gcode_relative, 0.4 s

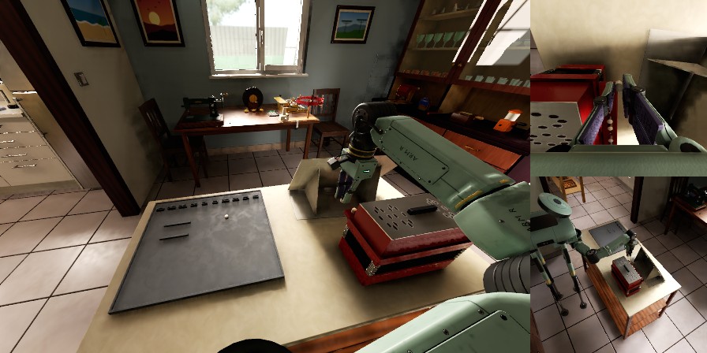R 628 -317 198, 0 1 -100, 100 6 0, 13. Base. Camera 243 -11 571, 81 -11 -58, -13 -99 0

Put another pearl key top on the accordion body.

G91 G1 X-8.4 Y-100.9 Z28.9 A0.1 B0.2 C-0.5 S8.5
